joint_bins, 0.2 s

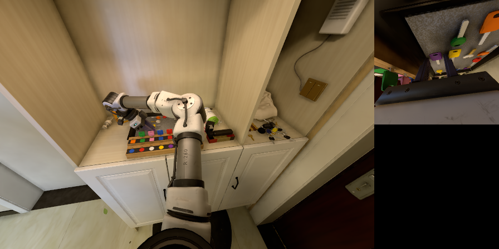R joints 22 111 -103 83 -88 109 -37, 796 58 24, 2 -58 -81, 100 4 0, 34. Torso joints 686. Base. Head -12 38. Camera 254 -18 457, 77 -17 -61, -21 -98 0

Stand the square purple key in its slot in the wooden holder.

128 128 128 128 128 128 128 0 128 128 128 128 128 128
